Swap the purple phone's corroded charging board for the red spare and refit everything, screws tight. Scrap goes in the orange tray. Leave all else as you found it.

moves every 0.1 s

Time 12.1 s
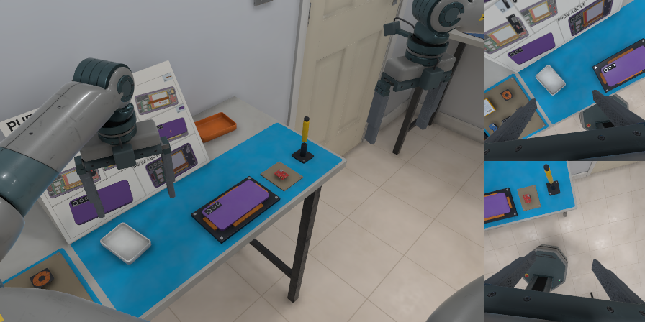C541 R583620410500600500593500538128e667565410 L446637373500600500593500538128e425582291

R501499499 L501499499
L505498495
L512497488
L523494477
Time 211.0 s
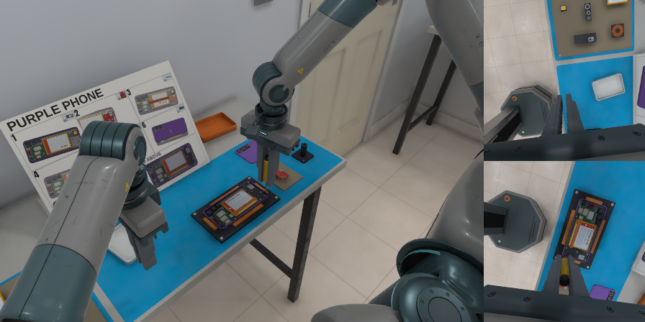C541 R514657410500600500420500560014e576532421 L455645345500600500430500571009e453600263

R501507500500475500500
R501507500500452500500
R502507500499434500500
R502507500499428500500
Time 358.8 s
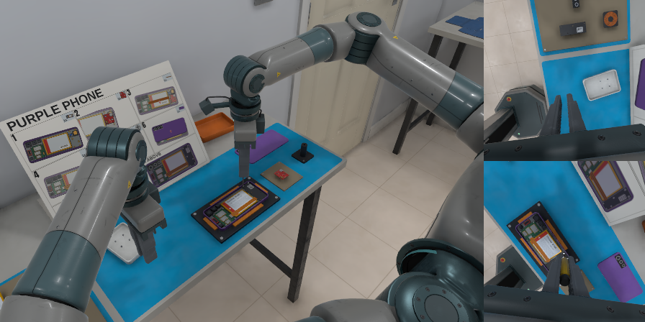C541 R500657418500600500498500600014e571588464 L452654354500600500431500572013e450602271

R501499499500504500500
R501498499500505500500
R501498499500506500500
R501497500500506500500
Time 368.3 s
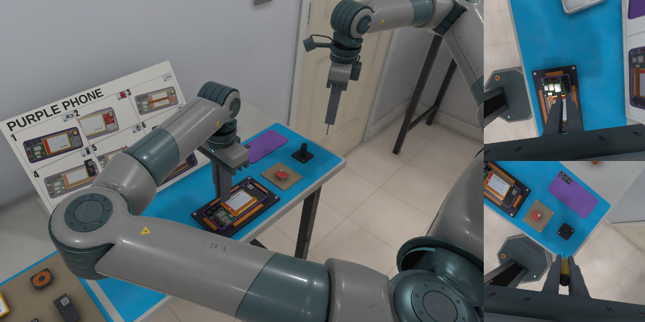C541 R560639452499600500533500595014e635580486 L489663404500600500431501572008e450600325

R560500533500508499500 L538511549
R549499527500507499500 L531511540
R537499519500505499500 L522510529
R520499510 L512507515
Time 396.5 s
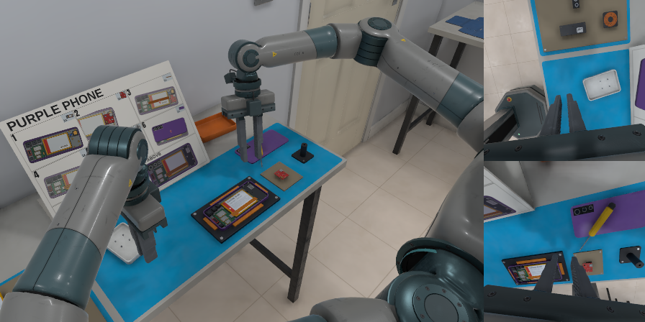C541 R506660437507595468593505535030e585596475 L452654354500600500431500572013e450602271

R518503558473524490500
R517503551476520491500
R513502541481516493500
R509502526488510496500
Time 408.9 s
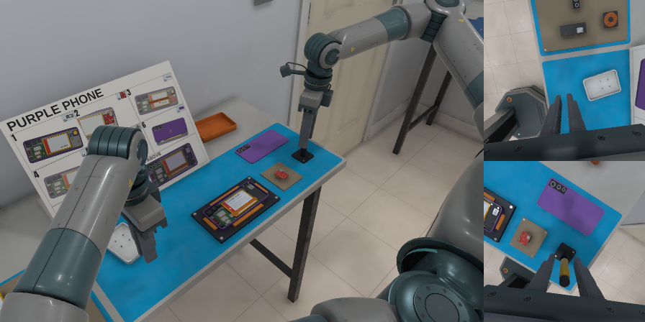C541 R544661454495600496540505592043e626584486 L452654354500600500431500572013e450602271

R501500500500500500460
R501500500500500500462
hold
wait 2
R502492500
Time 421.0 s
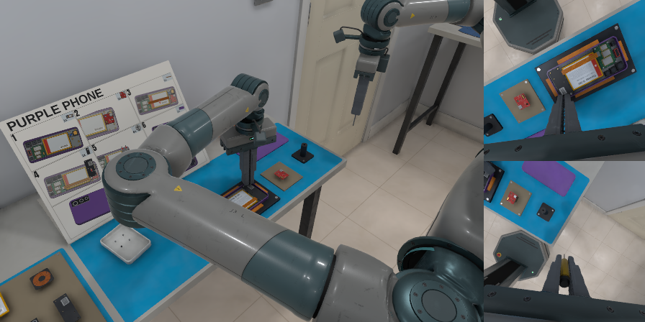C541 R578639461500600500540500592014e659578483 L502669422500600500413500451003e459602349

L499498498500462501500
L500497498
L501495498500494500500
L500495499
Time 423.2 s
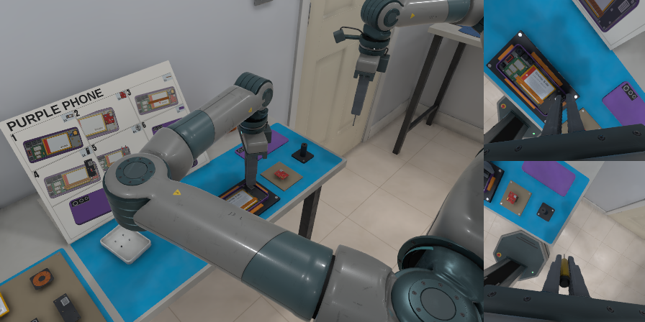C541 R578639461500600500540500592014e659578483 L504668421500600500491500600010e459605349

L501499498500523500500
hold
hold
L500499499
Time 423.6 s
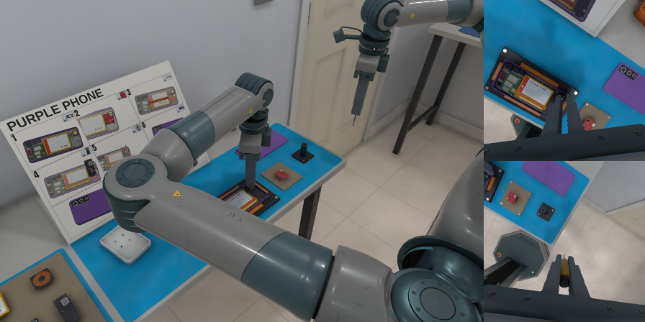C541 R578639461500600500540500592014e659578483 L504668421500600500511500599010e459605349

hold
L500500499
L500502498
L500503498
L500503498
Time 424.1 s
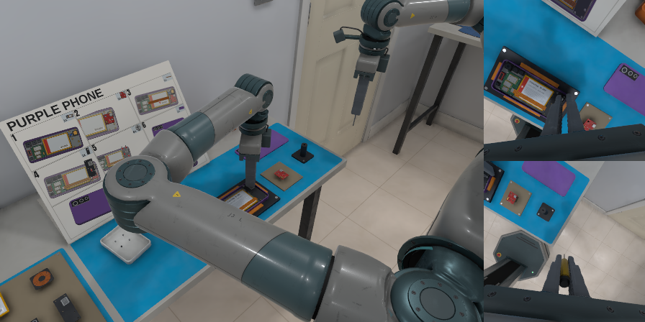C541 R578639461500600500540500592014e659578483 L504669421500600500511500599010e459606349

L500502499
hold
hold
L500500499500500500497
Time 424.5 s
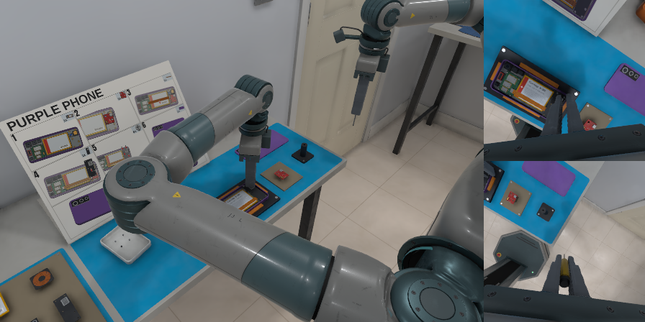C541 R578639461500600500540500592014e659578483 L504669421500600500511500599006e459606349

hold
L500500499500500500497
hold
hold
L500500499500500500506
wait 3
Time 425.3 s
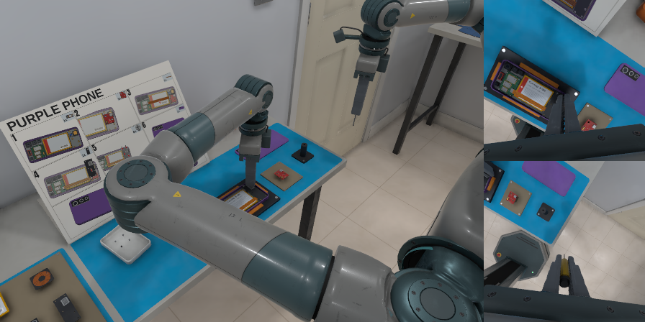C541 R578639461500600500540500592014e659578483 L504669421500600500511500599003e459606350

hold
L500500500500481500500
L500500500500462500500
L500500501501447500500e501495501
L499500501501443500500
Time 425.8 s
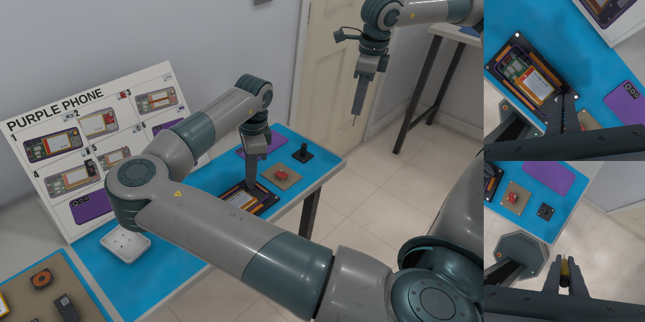C541 R578639461500600500540500592014e659578483 L504669421500600499476501597003e459605350

L498500501501442500500
L498500501500442500500
L498500500500442500500
L498500500500443500500
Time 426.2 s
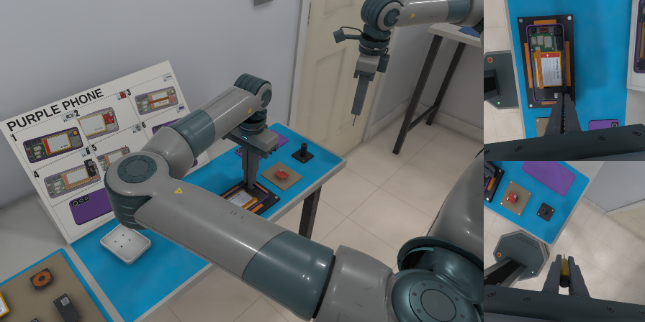C541 R578639461500600500540500592014e659578483 L504669422500600500419500558003e459604350

L497500499500443500500
L497500499500443500500
L497500498500442500500
L498500498500442501500
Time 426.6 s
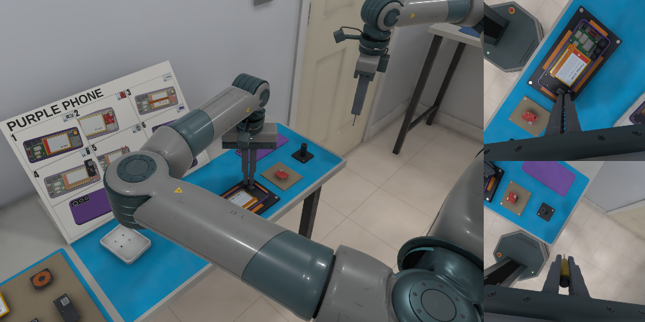C541 R578639461500600500540500592014e659578483 L503669422501600500400501493003e459603350

L498500498500442501500e500494499
L498500498500446501500
L499500498500462500500
hold
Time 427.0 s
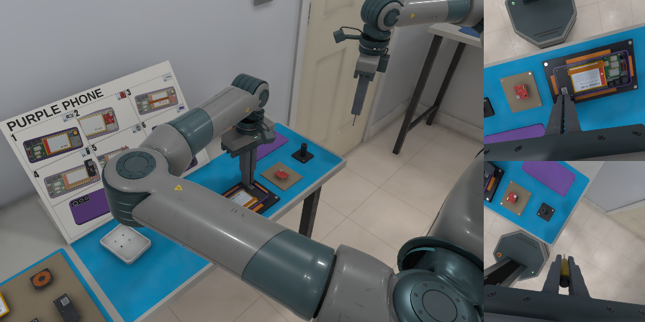C541 R578639461500600500540500592014e659578483 L502669422500600500424500435003e459601349

L500500498500494500500
hold
hold
L500500499500500500510
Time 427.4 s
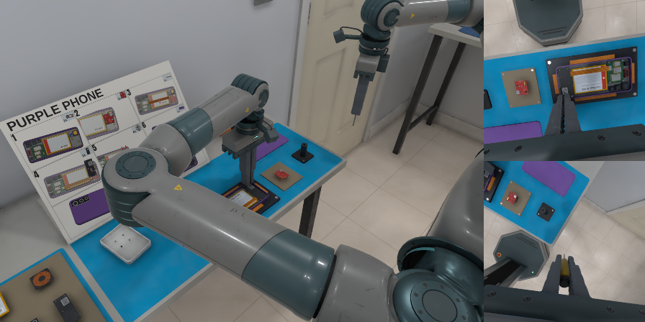C541 R578639461500600500540500592014e659578483 L502669422500600500428500431003e459601349

L500500499500500500507
L500499499
L500498499
L501496499500505500500
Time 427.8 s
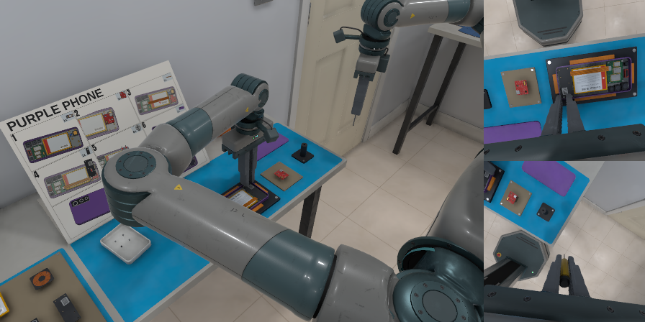C541 R578639461500600500540500592014e659578483 L502669422500600500428500431010e459601349

L501495499501523500500
L502495500501545500500
L502497499500560500500
L503498499500566500500
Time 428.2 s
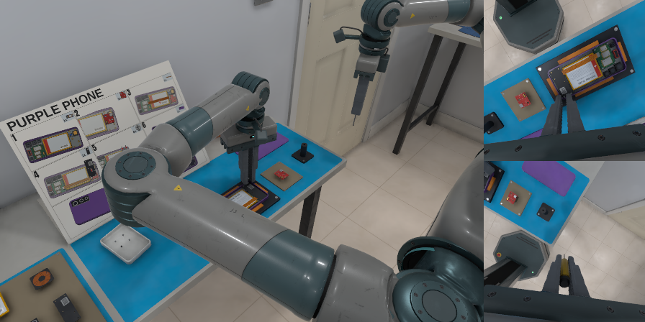C541 R578639461500600500540500592014e659578483 L503668422500600500406500467010e459602349

L503499499500567500500
L503499499500567500500
L502499498500567500500
L502499497500567500500e501503502
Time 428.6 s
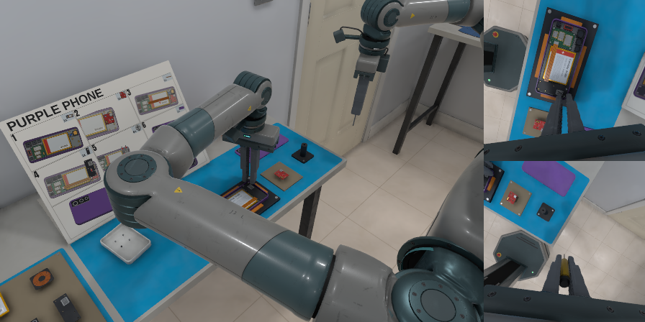C541 R578639461500600500540500592014e659578483 L504668422500600500411500546010e459604350

L502499497500567499500
L502499496500567499500
L501499496500567500500
L501500496500563500500
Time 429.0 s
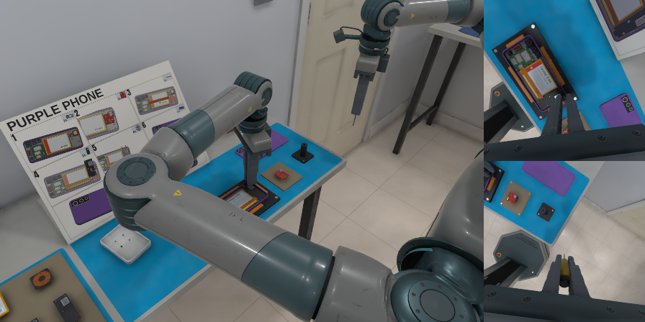C541 R578639461500600500540500592014e659579483 L504668421500600500472500596010e459605350

L501499497500544500500
L500499498500523500500
L500499498
hold
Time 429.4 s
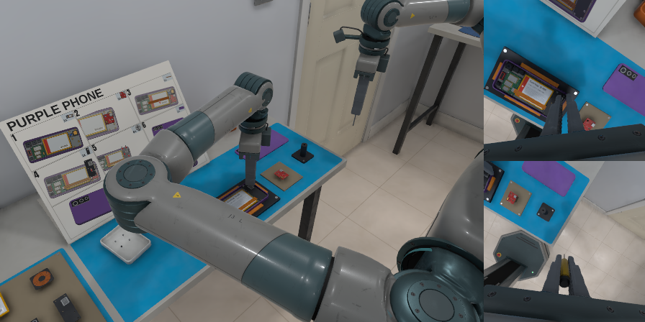C541 R578639461500600500540500592014e659579483 L504668421500600500511500599010e459606349

hold
L500501499
L500502499
L500503499
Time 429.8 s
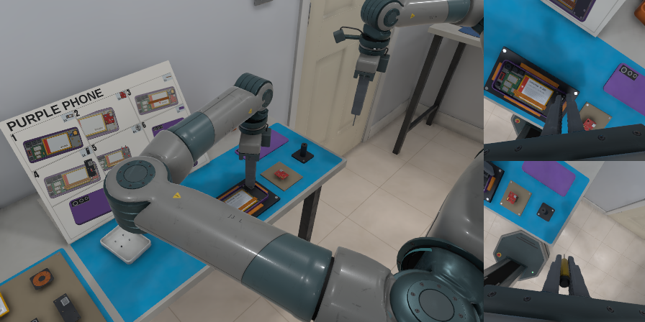C541 R578639461500600500540500592014e659579483 L504669421500600500511500599010e459606350

L500503499
hold
hold
hold
L500500498500500500497
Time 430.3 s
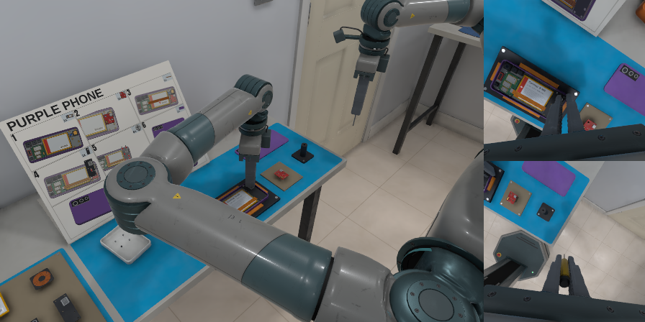C541 R578639461500600500540500592014e659579483 L504669421500600500511500599010e459607350

hold
L500500498500500500497
hold
hold
hold
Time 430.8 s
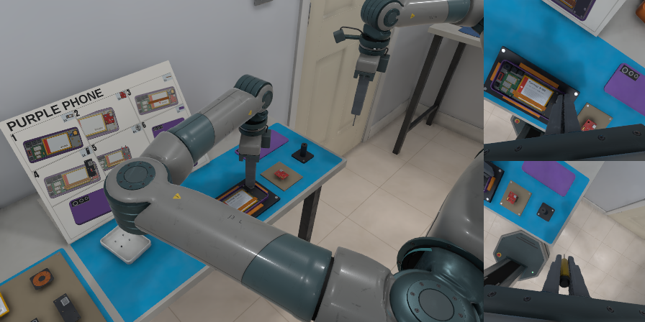C541 R578639461500600500540500592014e659579483 L504669421500600500511500599003e459607349

L500500500500480500500e500496500
L500500500500461500506
L499500501500447500500
L499500501500443500500
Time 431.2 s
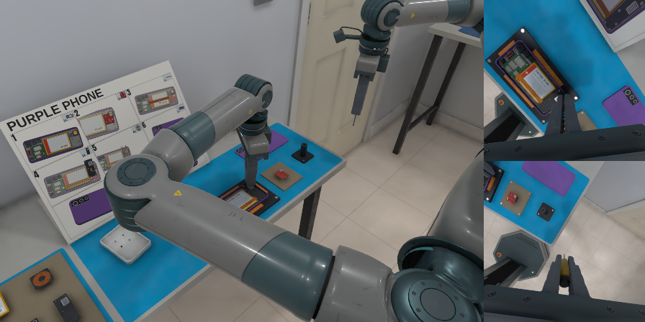C541 R578639461500600500540500592014e659578483 L504669421500600500467500595003e459605350

L499500501500442500500
L499500501500442500500
L498500500500442500500
L498500499500442500500
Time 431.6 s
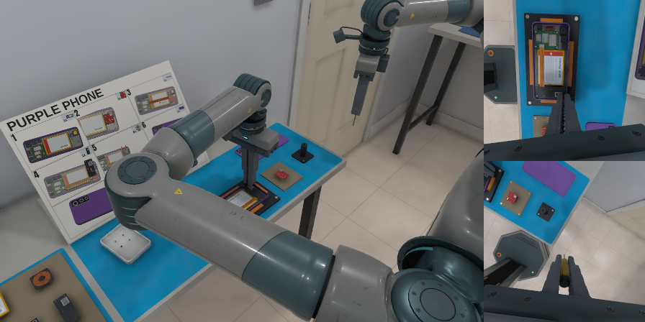C541 R578639461500600500540500592014e659578483 L504669422500600500414500551003e459605350

L497500499500442500500
L498500499500443500500
L498500499500443500500
L498500498500443501500e500494499
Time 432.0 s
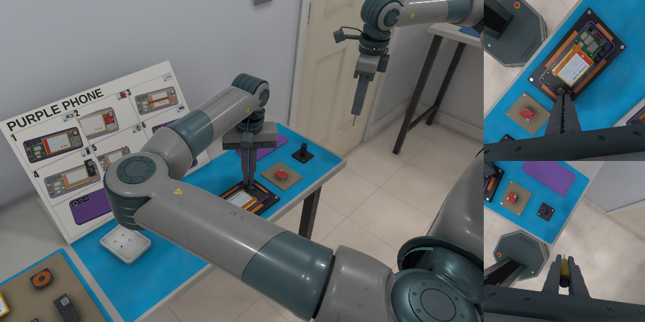C541 R578639461500600500540500592014e659578483 L503669422500600500401500484003e459604350

L498500498500442501500
L498500497500446500500
L499500498500462500500
L499500498500480500500
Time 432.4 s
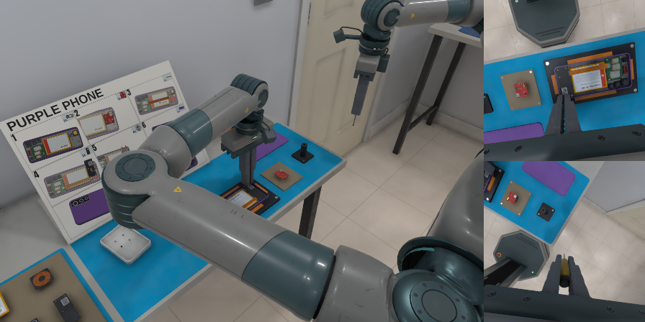C541 R578639461500600500540500592014e659578483 L502669422500600500426500433003e459602349

L500500499
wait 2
L500499499
L500497499
L500495499
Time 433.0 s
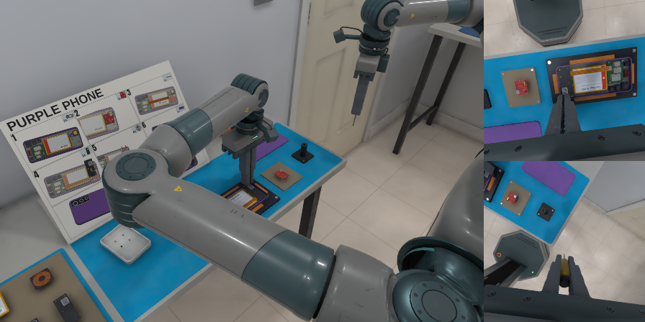C541 R578639461500600500540500592014e659578483 L502669422500600499428500430003e459602349

L500494499
hold
hold
hold
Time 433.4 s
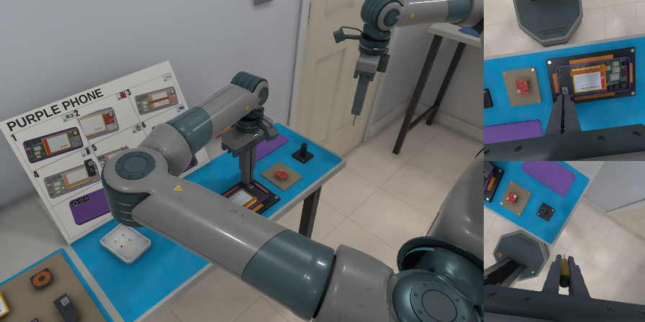C541 R578639461500600500540500592014e659578483 L502668422500600500428500431003e459601349

hold
L494495494
L487491487500502500500
L475489478501508500500
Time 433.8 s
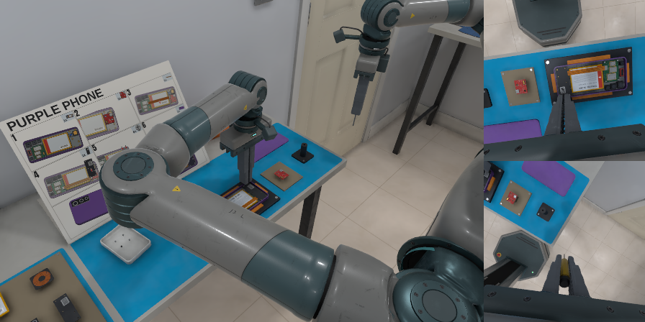C541 R578639462500600500540500592014e659578483 L500667421500600500428500431003e458601347

L466491471500516500500
L457495464500524500500
L452497460500531500500
L449499458500534500500
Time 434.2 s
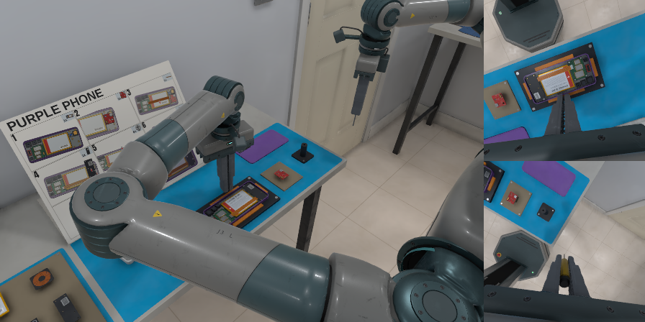C541 R578639461500600500540500592014e659578483 L486665410500600500413500452003e452601332

L449499457500536500500
L449500457499536500500e489504447
L449499457499536500500
L448499458500536500500
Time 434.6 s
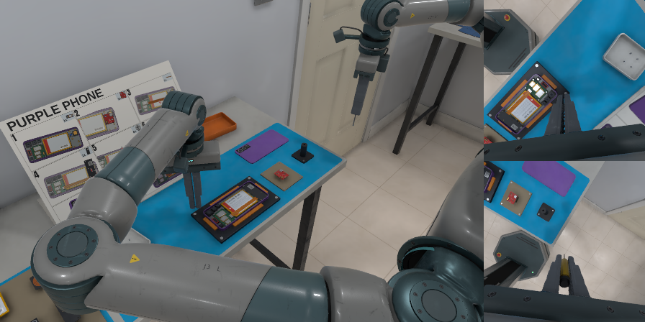C541 R578639461500600500540500592014e659578483 L468665395501600500400501493003e447603313

L449500457500537500500
L448499457500537501500
L449499458500536501500
L452502460500532501500
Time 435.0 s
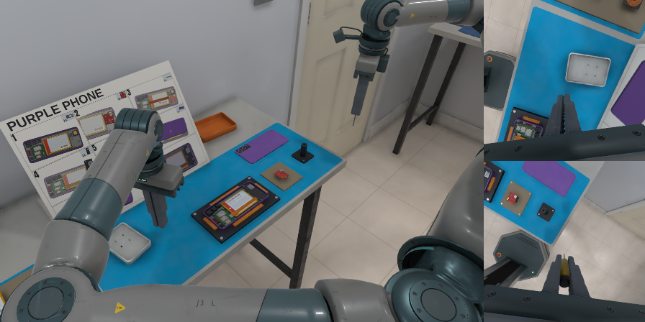C541 R578639461500600500540500592014e659578483 L450665381500600500407500536003e446605296

L457505464500526500500
L466508471499517500500
L475509479
L486507488
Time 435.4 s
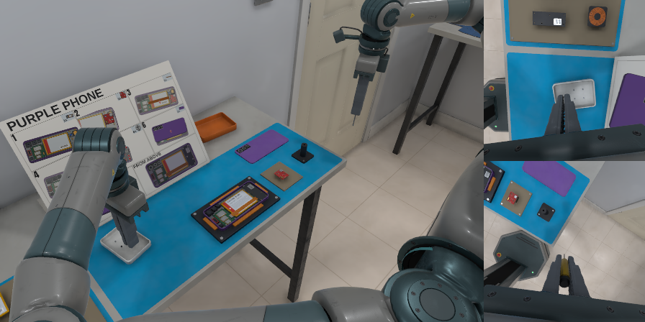C541 R577639461500600500540500592014e659578483 L436667370501600500418501558003e447608286

hold
L499500498500500501500
hold
hold
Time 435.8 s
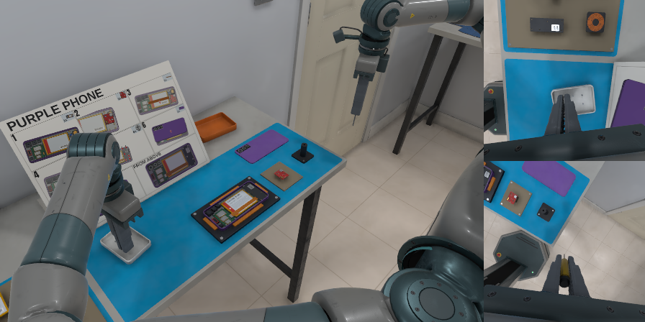C541 R578639461500600500540500592014e659578483 L435668369500600499419500558003e447608285

hold
hold
L502499500
L502499501
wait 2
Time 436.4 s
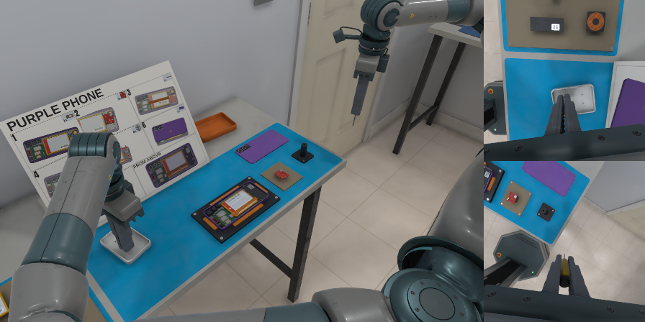C541 R578639461500600500540500592014e659578483 L435668369500600500419500558003e447608286

hold
L503504500
L505507501
L504509501e500502501
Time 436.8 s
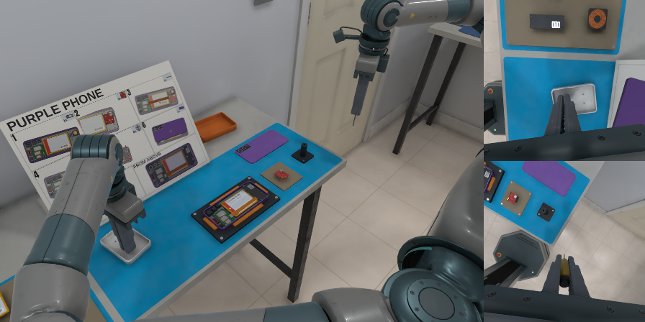C541 R578639461500600500540500592014e659578483 L436670370500600499419501558003e447609286

L502507501501500500500e500499501
L501505500e500499500
L501503500e500501500
Le500501501
